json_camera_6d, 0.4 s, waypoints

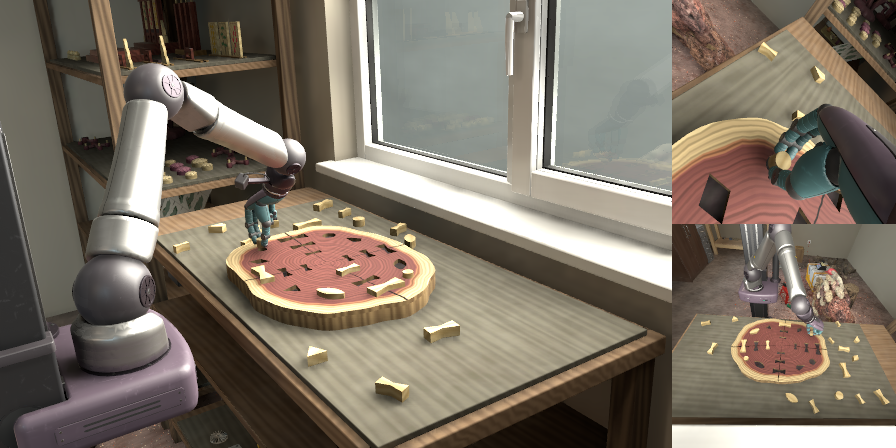R -173 36 1545, 5 95 30, -62 -20 76, 15, tips 16 34 125, 21 63 125, 5 63 125, -10 40 66, -21 39 59. Base. Camera 582, -6 -95 -31
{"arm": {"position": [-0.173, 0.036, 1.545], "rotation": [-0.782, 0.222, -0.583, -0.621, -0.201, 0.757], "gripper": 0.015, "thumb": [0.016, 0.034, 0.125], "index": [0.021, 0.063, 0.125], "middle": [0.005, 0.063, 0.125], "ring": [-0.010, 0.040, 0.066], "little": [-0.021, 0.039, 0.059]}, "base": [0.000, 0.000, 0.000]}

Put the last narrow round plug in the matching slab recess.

{"arm": {"position": [-0.172, 0.040, 1.548], "rotation": [-0.777, 0.227, -0.588, -0.627, -0.186, 0.757], "gripper": 0.000, "thumb": [0.017, 0.051, 0.119], "index": [0.020, 0.053, 0.122], "middle": [0.005, 0.057, 0.122], "ring": [-0.010, 0.040, 0.066], "little": [-0.021, 0.039, 0.060]}, "base": [0.000, 0.000, 0.000]}
